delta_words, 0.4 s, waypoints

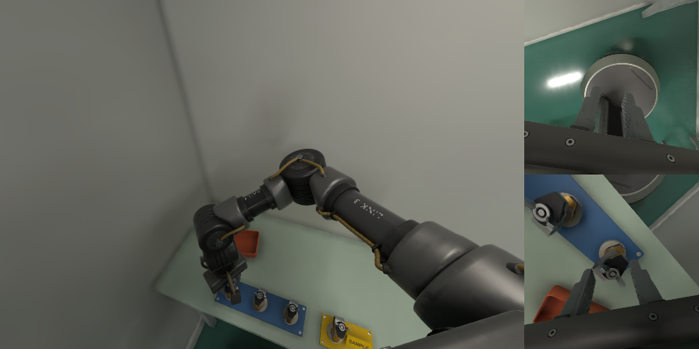R -100 658 224, 0 100 0, -78 0 -63, 46. L -283 730 -1, 0 100 0, 74 0 67, 30. Base. Camera 748, 0 67 74, 100 0 0

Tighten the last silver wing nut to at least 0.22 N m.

R left 1 up 47 L right 0 B500500500
